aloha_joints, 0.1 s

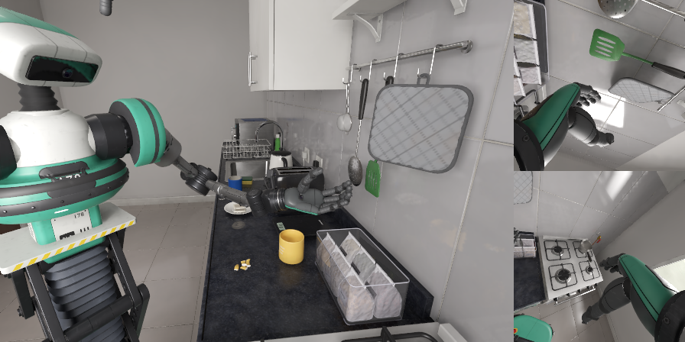R joints 150 8 -89 67 -71 102 -120, 362 44 675, 0 0 -100, 100 0 0, 96, tips 15 -12 123, 21 106 124, 4 106 125, -13 107 122, -28 104 102. L joints -10 45 2 112 -63 -34 -113, 518 426 345, 71 -10 70, -57 -67 48, 75, tips 15 -2 124, 21 -91 125, 4 -92 125, -13 -92 122, -27 -94 107. Torso joints 418. Camera 747 -150 550, -60 74 -29, 78 63 -1
[-0.172, 0.778, 0.027, 1.959, -1.103, -0.599, -1.964, 0.78, 0.015, -0.002, 0.124, 0.021, -0.091, 0.125, 0.004, -0.092, 0.125, -0.013, -0.092, 0.122, -0.027, -0.094, 0.107, 2.618, 0.147, -1.559, 1.161, -1.235, 1.782, -2.088, 1.00, 0.015, -0.012, 0.123, 0.021, 0.106, 0.124, 0.004, 0.106, 0.125, -0.013, 0.107, 0.122, -0.028, 0.104, 0.102, 0.418]

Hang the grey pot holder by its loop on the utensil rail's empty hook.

done
